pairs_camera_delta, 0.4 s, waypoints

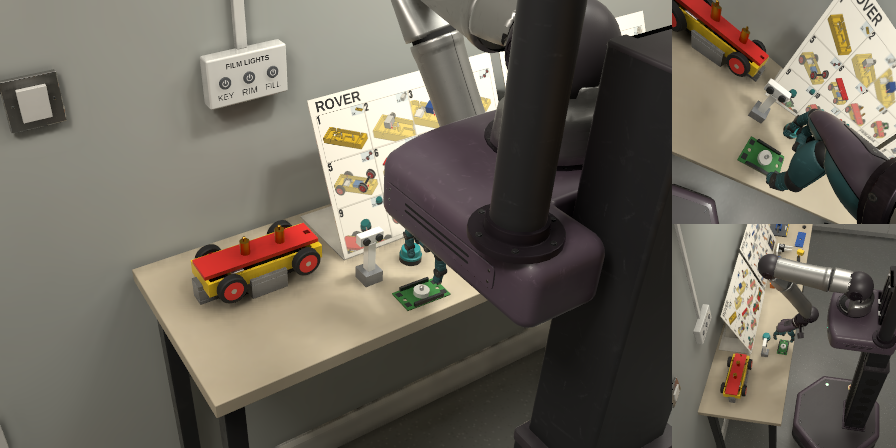R 151 68 1321, -1 81 59, -48 -52 71, 43, tips 15 7 124, 15 86 125, 6 44 74, -10 41 66, -21 39 59. Base. Camera 884, -1 -82 -57

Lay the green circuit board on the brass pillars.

position x=+0 y=+46 z=+32 rotation rx=-0.1 ry=+0.3 rz=-0.4 grip=-1 thumb thumb_x=+0 thumb_y=+0 thumb_z=+0 index index_x=+0 index_y=+0 index_z=+0 middle middle_x=+0 middle_y=+0 middle_z=-1 ring ring_x=+0 ring_y=+0 ring_z=+0 little little_x=+0 little_y=+0 little_z=+0 | base forward=+0 left=+0 turn_left=+0.0
